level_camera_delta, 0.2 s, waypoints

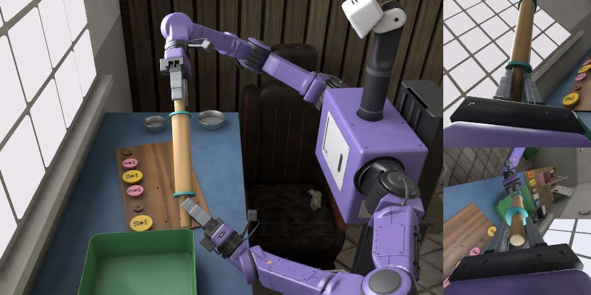R -106 547 1012, 7 63 -77, -16 -75 -64, 37. L -78 724 795, -75 -44 50, -4 77 63, 26. Base. Camera 1734, 0 57 82, 100 0 0

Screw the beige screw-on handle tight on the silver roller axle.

R500499500500500499463 L500499501501500500474
